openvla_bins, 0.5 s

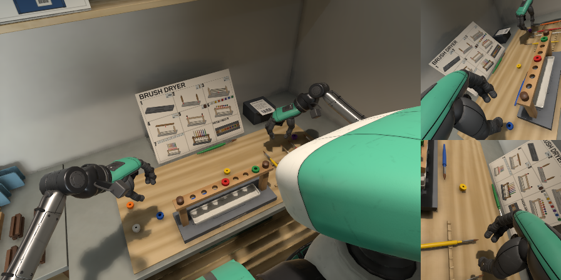R 267 -19 964, 5 75 66, -98 -8 16, 33, tips 15 22 125, 24 70 125, 7 71 125, -10 40 66, -22 39 59. L -169 126 644, 26 65 71, -31 76 -58, 34, tips 14 -22 124, 24 -71 125, 7 -71 125, -10 -40 65, -22 -39 60. Base. Camera 763, -5 -75 -66

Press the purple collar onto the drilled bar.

191 106 193 131 144 142 87 128 128 128 128 128 128 128 128 128 128 128 128 128 128 128 128 128 128 128 128 128 89 128 128 128 128 128 128 128 128 128 128 128 128 128 128 128 128 128 128
